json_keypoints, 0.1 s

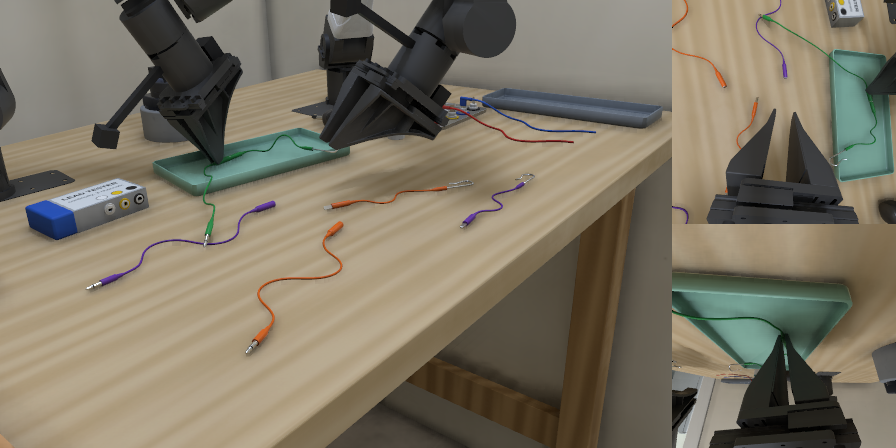R 189 -59 18, 4 51 -86, -98 -13 -13, 5. L 377 -23 70, -26 -57 -78, -95 29 10, 20. Camera 889 -493 266, -68 62 -40, 69 73 -4
{"right": {"points": [183.3, -120.1, 121.3, 201.0, -56.9, 20.0, 176.0, -60.4, 16.7]}, "left": {"points": [407.5, 45.3, 163.7, 357.9, -17.2, 71.9, 395.8, -28.6, 67.8]}}

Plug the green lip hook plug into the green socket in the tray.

{"right": {"points": [183.2, -120.2, 121.3, 208.3, -56.0, 21.0, 168.6, -61.5, 15.7]}, "left": {"points": [407.5, 45.5, 163.8, 358.9, -17.4, 71.9, 395.0, -28.2, 68.0]}}
